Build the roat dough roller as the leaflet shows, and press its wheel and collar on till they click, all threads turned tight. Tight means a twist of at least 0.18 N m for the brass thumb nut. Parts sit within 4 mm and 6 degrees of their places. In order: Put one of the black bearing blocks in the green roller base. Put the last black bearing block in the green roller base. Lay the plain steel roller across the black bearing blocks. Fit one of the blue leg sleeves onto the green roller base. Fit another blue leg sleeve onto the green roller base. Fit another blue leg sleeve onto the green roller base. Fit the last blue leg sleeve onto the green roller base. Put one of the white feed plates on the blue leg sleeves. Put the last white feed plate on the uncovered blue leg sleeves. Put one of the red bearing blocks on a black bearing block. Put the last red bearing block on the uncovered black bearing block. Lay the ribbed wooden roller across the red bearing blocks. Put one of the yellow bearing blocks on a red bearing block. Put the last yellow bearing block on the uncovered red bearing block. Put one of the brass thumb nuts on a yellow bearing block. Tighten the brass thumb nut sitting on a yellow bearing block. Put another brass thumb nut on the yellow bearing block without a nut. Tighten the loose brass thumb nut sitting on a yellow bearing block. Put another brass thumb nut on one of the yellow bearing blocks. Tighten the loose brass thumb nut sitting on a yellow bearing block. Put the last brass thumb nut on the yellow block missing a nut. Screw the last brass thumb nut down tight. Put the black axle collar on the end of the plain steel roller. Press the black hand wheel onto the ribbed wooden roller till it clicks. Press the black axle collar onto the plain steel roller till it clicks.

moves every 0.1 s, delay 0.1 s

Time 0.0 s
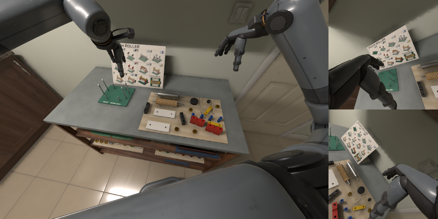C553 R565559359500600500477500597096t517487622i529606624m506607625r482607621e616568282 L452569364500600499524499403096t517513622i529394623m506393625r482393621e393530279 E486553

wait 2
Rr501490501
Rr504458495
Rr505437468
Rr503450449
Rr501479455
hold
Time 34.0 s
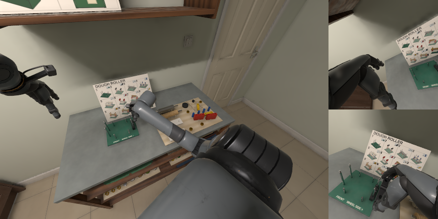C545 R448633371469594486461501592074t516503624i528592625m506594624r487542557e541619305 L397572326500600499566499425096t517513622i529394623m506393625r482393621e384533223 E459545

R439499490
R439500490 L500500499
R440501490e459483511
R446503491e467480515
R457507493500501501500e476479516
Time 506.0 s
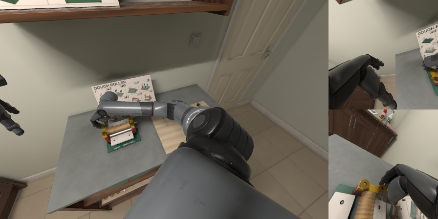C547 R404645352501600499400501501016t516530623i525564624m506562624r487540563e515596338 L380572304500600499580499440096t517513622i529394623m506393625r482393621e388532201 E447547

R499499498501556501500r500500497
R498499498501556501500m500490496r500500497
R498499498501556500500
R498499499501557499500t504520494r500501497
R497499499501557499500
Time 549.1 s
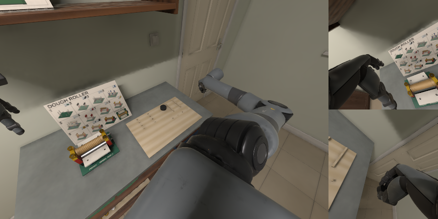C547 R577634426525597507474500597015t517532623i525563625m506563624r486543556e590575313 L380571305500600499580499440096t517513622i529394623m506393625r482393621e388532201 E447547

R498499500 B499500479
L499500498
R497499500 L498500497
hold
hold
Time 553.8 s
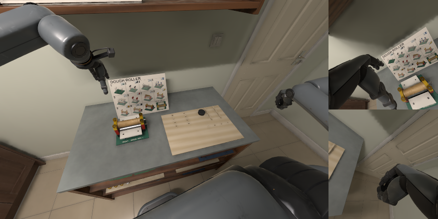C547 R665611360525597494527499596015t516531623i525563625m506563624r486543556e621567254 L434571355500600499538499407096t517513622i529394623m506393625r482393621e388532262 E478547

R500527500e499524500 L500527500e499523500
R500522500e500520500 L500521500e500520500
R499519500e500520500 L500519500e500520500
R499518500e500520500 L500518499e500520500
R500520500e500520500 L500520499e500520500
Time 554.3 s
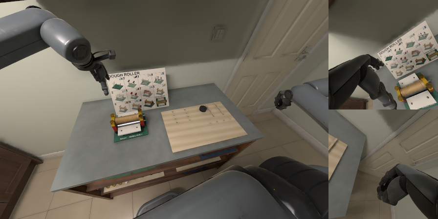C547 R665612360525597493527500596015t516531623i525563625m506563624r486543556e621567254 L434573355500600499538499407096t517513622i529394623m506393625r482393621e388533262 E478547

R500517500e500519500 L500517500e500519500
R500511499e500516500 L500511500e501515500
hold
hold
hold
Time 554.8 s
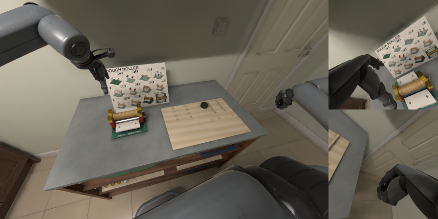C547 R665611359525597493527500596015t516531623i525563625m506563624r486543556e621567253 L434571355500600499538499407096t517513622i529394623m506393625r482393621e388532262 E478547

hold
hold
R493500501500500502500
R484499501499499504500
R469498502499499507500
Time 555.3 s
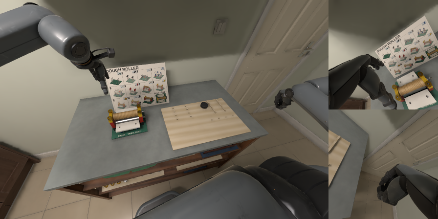C547 R663611360523597493527500596015t516531623i525563625m506563624r486543556e621567253 L434571355500600499538499407096t517513622i529394623m506393625r482393621e388532262 E478547

R456498503499499511500
R446498503498498514500e500501499
R442498503498498515500t503517495i499491497m500491496
R440498504498498515500t503520493i499490496m500490495
R440499504497498516500t503522492i499489496m500489495
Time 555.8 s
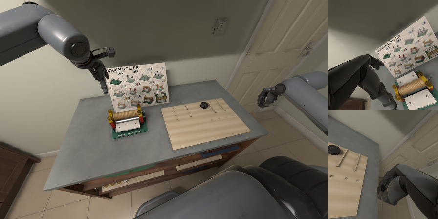C547 R636610362501600492523508597015t517531623i525562624m506563624r486543556e621568253 L434571355500600499538499407096t517513622i529394623m506393625r482393621e388532262 E478547

R439499504497498516500e499504507
R439499504498498516500e499503507
R440498504498498516500
R440499504498498516500
R440499504498498515500
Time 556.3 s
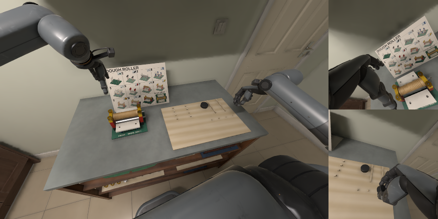C547 R602609364473595487515518597014t517532623i525562624m506562624r486543556e620571257 L434571355500600499538499407096t517513622i529394623m506393625r482393621e388532262 E478547

R440499504498498515500
R440499504498498516500e497506514
R440499504498498516500e497505515
R440499504498498515500
R440499504498498515500
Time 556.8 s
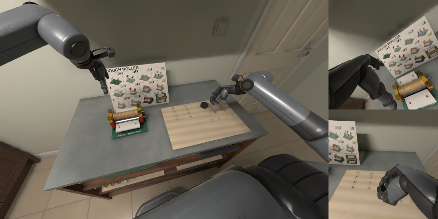C547 R568608366448584482505524597014t517532623i525562624m506562624r486543556e619575264 L434571355500600499538499407096t517513622i529394623m506393625r482393621e388532262 E478547

R440499504498498516500
R440500504499498516500
R440500504499498516500
R440500504498499515500
R440500505498499515500
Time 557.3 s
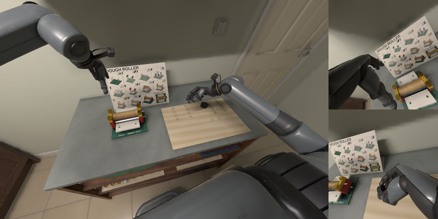C547 R534607369428565476494528596014t517532623i525562624m506562624r486543556e614581275 L434571355500600499538499407096t517513622i529394623m506393625r482393621e388532262 E478547

R440500505499499516500
R439501505499499516500
R439501504498498515500
R439501504498498515500
R441505505499499515500
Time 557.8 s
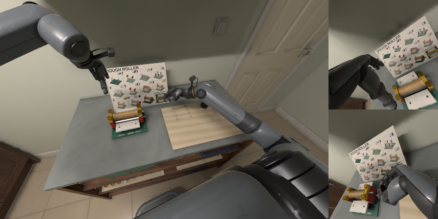C547 R501607371413541471482528594014t517532623i525562624m506562624r486543556e602594287 L434571355500600499538499407096t517513622i529394623m506393625r482393621e388532262 E478547

R452518504499499512500
R466532502499500509500
R482541501
R494545501
R500545501
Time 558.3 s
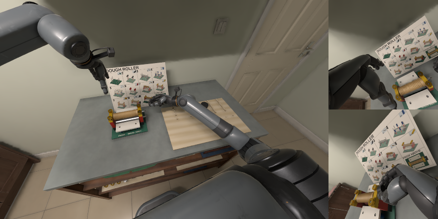C547 R481620372408525469476526593014t517532623i525562624m506562624r486543556e586606292 L434571355500600499538499407096t517513622i529394623m506393625r482393621e388532262 E478547

R501546500
R501544500
R499540499500500500500
R495527498
R492513498
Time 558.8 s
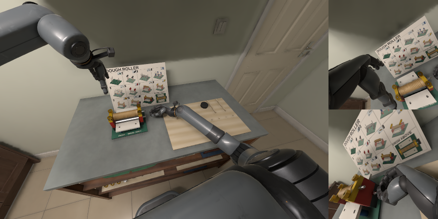C547 R480643372408524469475526593014t517532623i525562624m506562624r486543556e580612289 L434571355500600499538499407096t517513622i529394623m506393625r482393621e388532262 E478547

R494505498t502519494i499490497m500491496
R497502499t502514496i500493498m500493497
L500500500
hold
hold
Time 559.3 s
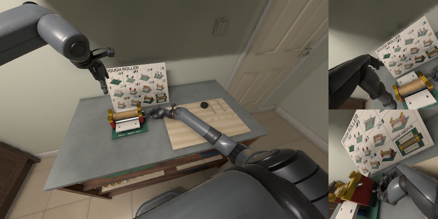C547 R478645372408525469476526593015t517531623i525563624m506562624r486543556e577613289 L434571355500600499538499407096t517513622i529394623m506393625r482393621e388532262 E478547

R500499499500502501500e503499499
R500499498500504502500
R501499498500504502500
R500498498499504502500
R497499499
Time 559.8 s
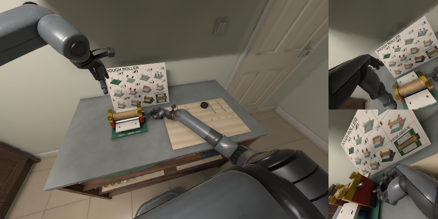C547 R478645371406522474480526594015t517531623i525563624m506562624r486543556e579613287 L434571355500600499538499407096t517513622i529394623m506393625r482393621e388532262 E478547

R494500498
R493500498
R493500498
R493500498
R493499498
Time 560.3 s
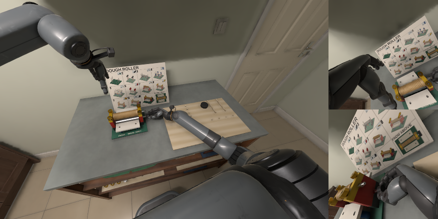C547 R475645370406522475481527594015t517531623i525563624m506562624r486543556e577614287 L434571355500600499538499407096t517513622i529394623m506393625r482393621e388532262 E478547

hold
R498500499
hold
hold
hold
R498499499
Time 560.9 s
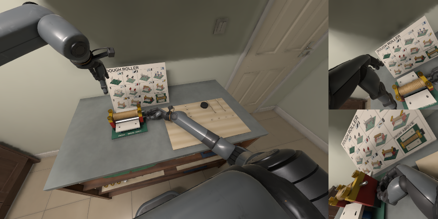C547 R473645370406522475481527594015t517531623i525563624m506562624r486543556e576615287 L434571355500600499538499407096t517513622i529394623m506393625r482393621e388532262 E478547

R495499499
hold
hold
hold
Rt501508498i500496499m500497499
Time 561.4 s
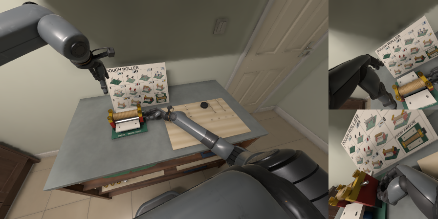C547 R472645370406522475481527594015t517531623i525563624m506562624r486543556e576615287 L434571355500600499538499407096t517513622i529394623m506393625r482393621e388532262 E478547

Rt500499500i500499500m500499500
Ri500501500m500501500
Rt500499500i500502500m500501500
Rt500499500i500502500m500502500
Rt500498500i500503500m500503500
Rt500495500i500505500m500506500r500499504
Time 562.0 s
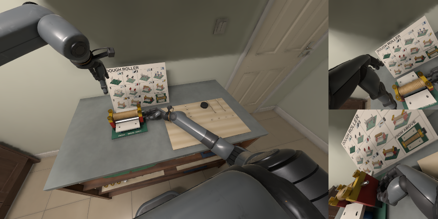C547 R472645370406522475481527594020t516529623i525565625m506565624r486543556e576615287 L434571355500600499538499407096t517513622i529394623m506393625r482393621e388532262 E478547

Rr500499505
Rm500502500r500499505
Rr500499505
Rr500499505
Rm500500501r500499504
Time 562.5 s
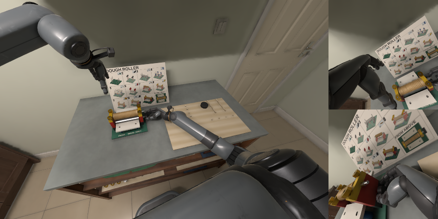C547 R472645370406522475481527594029t516524623i526570625m506570624r487541564e576615287 L434571355500600499538499407096t517513622i529394623m506393625r482393621e388532262 E478547

hold
hold
R507500502t501494500i501506500m500506500
R515497504t501488501i501512500m500512500
R519486505t500484501i501516500m500516500
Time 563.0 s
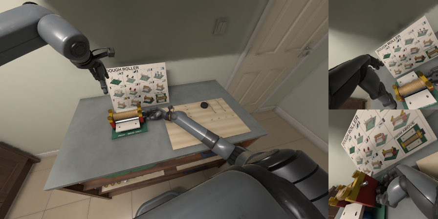C547 R474645370406522475481527594036t517521623i526573625m506573625r487540567e576615287 L434571355500600499538499407096t517513622i529394623m506393625r482393621e388532262 E478547

R519473505t500485500i501514500m500514500
R513460503
R504449501
R500444500
R502446501500500498500
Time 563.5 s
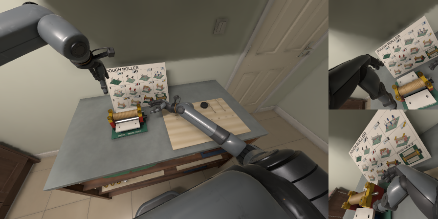C547 R481625372406522475481527595069t517504624i527589625m506590625r487540567e584610287 L434571355500600499538499407096t517513622i529394623m506393625r482393621e388532262 E478547

R517455505501501492500
R534466510501503486500
R548484514501504481500
R556499516502505477500
R559506518502505475500
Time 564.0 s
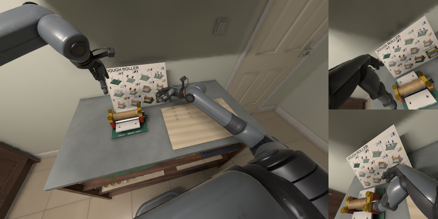C547 R497608377413545481493528596070t517504624i527590625m506590625r487540567e594600291 L434571355500600499538499407096t517513622i529394623m506393625r482393621e388532262 E478547

R558507518501505474500
R558508518501505474500
R558508518502505474500e516469503
R558508518502506474500e512470505
R557508518501506474500
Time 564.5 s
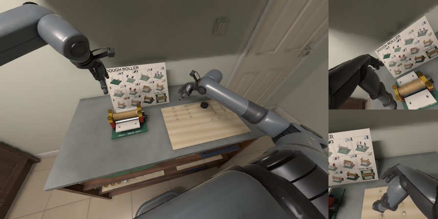C547 R530613387442581490516523596070t517504624i527590625m506590625r487540567e606583293 L434571355500600499538499407096t517513622i529394623m506393625r482393621e388532262 E478547

R557508518501505474500
R556509518502505474500
R556510518502506474500
R555512517502506475500
R547520515502504479500
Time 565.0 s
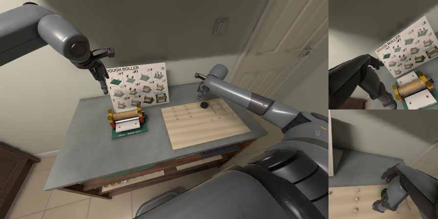C547 R563619397486599496535509593070t517504624i527590625m506590625r487540567e608572296 L434571355500600499538499407096t517513622i529394623m506393625r482393621e388532262 E478547

R536531512501503483500
R521541507500502490500e493513504
R508543503500501496500
R501534500
R499521499501500500500
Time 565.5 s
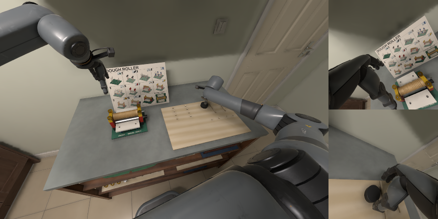C547 R578637401506600497540501592070t517504624i527590625m506590625r487540567e605576298 L434571355500600499538499407096t517513622i529394623m506393625r482393621e388532262 E478547

R499511499
R499505500
hold
hold
hold
hold
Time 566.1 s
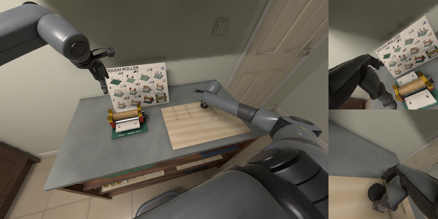C547 R577641401506600497540500592070t517504624i527590625m506590625r487540567e604580298 L434571355500600499538499407096t517513622i529394623m506393625r482393621e388532262 E478547

hold
R500505499
R501511499
R501515499
R500514500
R500511500
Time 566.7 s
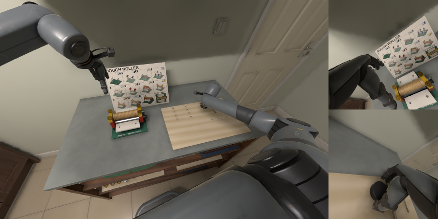C547 R577646401506600497540500592070t517504624i527590625m506590625r487540567e603582298 L434571355500600499538499407096t517513622i529394623m506393625r482393621e388532262 E478547

R500506500
R500503499
hold
R500500500
hold
Rt500503500i500497500m500497500
Rt500509500i499492500m500492500
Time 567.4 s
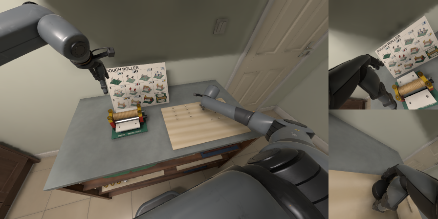C547 R577649401506600497540500592070t517504624i527590625m506590625r487540567e602583298 L434571355500600499538499407096t517513622i529394623m506393625r482393621e388532262 E478547

Rt500513500i499488500m500488500
Rt500512500i499488500m500488500
Rt500510500i499494500m500494500
Rt500504500i500498500m500497499
Rt501520497i499491499m500491497r500500498
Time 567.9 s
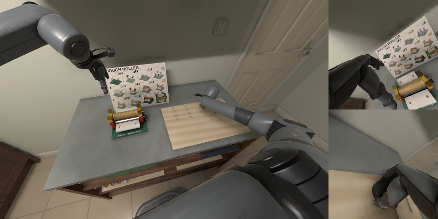C547 R577649401506600497540500592049t517513624i526579625m506578625r487540567e602583298 L434571355500600499538499407096t517513622i529394623m506393625r482393621e388532262 E478547

Rt503534492i499483497m500484495r500500497
Rt504538489i498480496m500482494r500500497
Rt504539488i498478495m500479493r500500497
Rm500478493r500500497
Rr500500497
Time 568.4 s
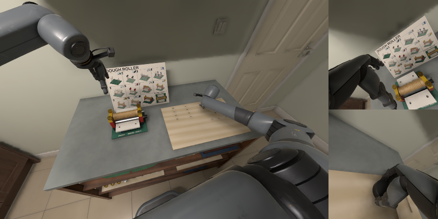C547 R577649401506600497540500592045t517517623i526578625m506578625r487540563e602583298 L434571355500600499538499407096t517513622i529394623m506393625r482393621e388532262 E478547

Rr500500497
R500499500 Lt500498501i500502501m500503500r500503500
R500492500r500501497 Lt500492502i499508501m500508500r501508500
R500483499 Lt500489501i499511501m500512500r501512500
R500469499 Lt500489501i499512500m500512500r501512500
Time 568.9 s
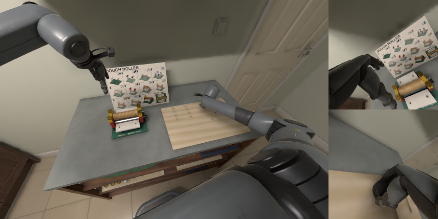C547 R577648401506600497540500592045t516517624i526578625m506577625r487541559e602583297 L434571355500600499538499407096t517510623i529398625m506397625r482397621e388532262 E478547

R500456500r500501499e509478501 Lt500489500i499511500m500512500r501512500
R498448500e509473502 Lt500489500i499511500m500512500r501511500
R493447498499499502500 Lt500494500i500503500m500502500r501506500
R479456493498499510500 Lt501476498i499513499m500506499r500504500
R464467489497498518500 Lt500498500i500502500m500503500
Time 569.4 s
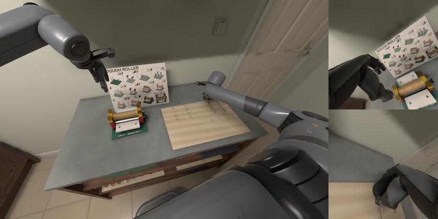C547 R576625400505600498540500592045t516517624i526578625m506577625r487542557e607572298 L434571355500600499538499407061t517493624i527415625m506414625r484415621e388532262 E478547

R453479485496497524500 Lt500487498i499509499m500507499
R446487483495497527500 Lt499508500i500496500m500500501
R444492483495497528500
R444492483496497528500
R444493483496497528500e494521497 Lm500499500
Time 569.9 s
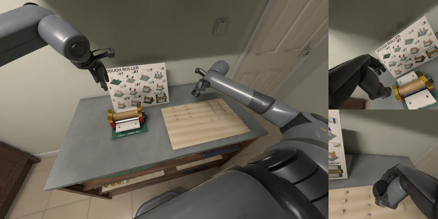C547 R550614392463592490530522593045t516517624i526578625m506577625r487542557e607574296 L434571355500600499538499407051t517486623i527419624m506418625r484417621e388532262 E478547

R444493483496497528500
R444493483496497527500
R443493483495497527500 L500501500
R443493483495497528500 L502508502499500499500
R443494483496497528500 L505517504497501497500
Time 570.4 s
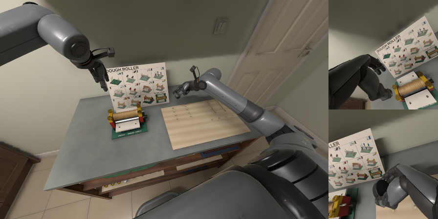C547 R517609383423562481509539592045t516517624i526578625m506577625r487542557e602588294 L434571355500600499538499407055t516489623i527417624m506417625r484417621e388532262 E478547

R443495483496497528500 L510530508494502494500
R444498483496497527500 L514541512492503492500
R451511486496498523500 L517548513491503490500
R462526489497499518500 L518551514490503490500
R478537493499499510500 L519553514490504490500
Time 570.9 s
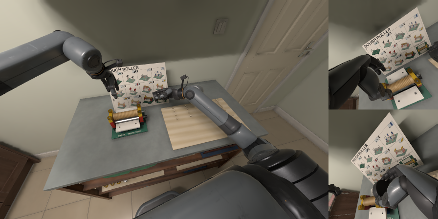C547 R487607374405516473482543588045t516517624i526578625m506578625r487542557e588606291 L441589359511599487533484407055t516489623i527417624m506417625r484417621e391541269 E478547

R493542497500500504500 L519553513491503490500
R500544499 L514551509494502492500
R500541499 L509547505496501495500
R495527498 L503534502
R492513497 L500520500
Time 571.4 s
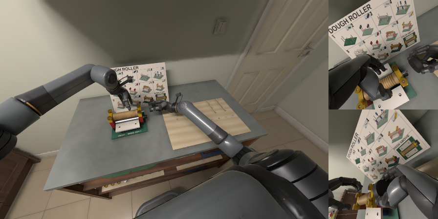C547 R481628372404506472477542588045t516517624i526578625m506578625r487542557e580613286 L449617364525592471524465410055t516489623i527417624m506417625r484417621e400557277 E478547

R493504498 L499509499
R496502499t505538488i498478495m500479494r500501500 L500504499
hold
R501500500
hold
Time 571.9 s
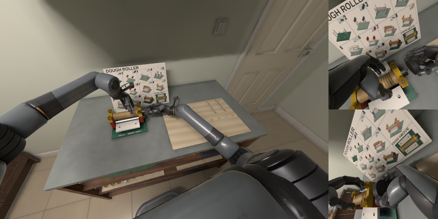C547 R478632371404506472478542588045t517517624i526578625m506578625r486543557e578615286 L449623365526592471524465410055t516489623i527417624m506417625r484417621e401560278 E478547

hold
hold
hold
L501505500500501500500
L501511500
L501516500
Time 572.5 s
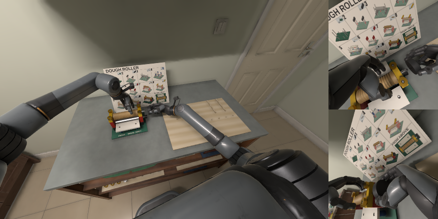C547 R478632371404507472478542588045t517517624i526578625m506578625r486543557e578614286 L450624365525592471524465409055t516489623i527417624m506417625r484417621e401560278 E478547

L502517501501500500500
L506512501
L509505502
hold
L502500500
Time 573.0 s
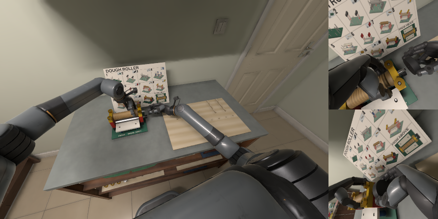C547 R478632371404507472478542588045t517517624i526578625m506578625r486543557e578614286 L452630365525593472524466409055t516489623i527417624m506417625r484417621e403563279 E478547

hold
hold
L500499500
hold
hold
L500499500
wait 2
